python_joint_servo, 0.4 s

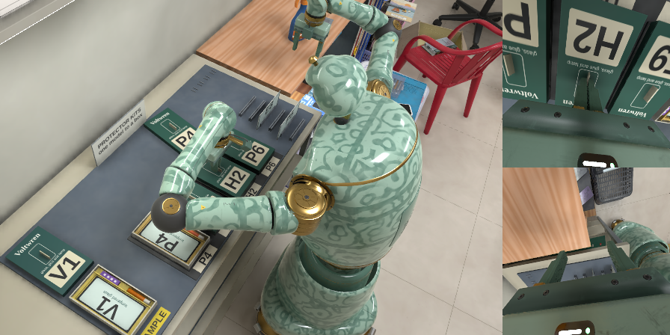R joints 151 81 -104 118 -128 145 -109, 421 -397 973, 0 0 -100, -100 -2 0, 75. L joints 110 42 -79 127 141 -123 -51, 439 150 871, 0 1 -100, -2 100 1, 1. Torso joints 145. Base. Camera 37 846 1898, 24 -58 -78, -86 -50 11
right.servo_j([2.637, 1.408, -1.809, 2.054, -2.237, 2.525, -1.900])
right.gripper.move(0.075)
left.servo_j([1.918, 0.736, -1.373, 2.215, 2.452, -2.155, -0.885])
left.gripper.move(0.001)
torso.move(0.145)
base.move(0.000, 0.000, 0.000)

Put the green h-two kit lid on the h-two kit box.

right.servo_j([2.636, 1.406, -1.809, 2.052, -2.236, 2.524, -1.899])
left.servo_j([1.885, 0.738, -1.377, 2.222, 2.414, -2.146, -0.891])
left.gripper.move(0.000)
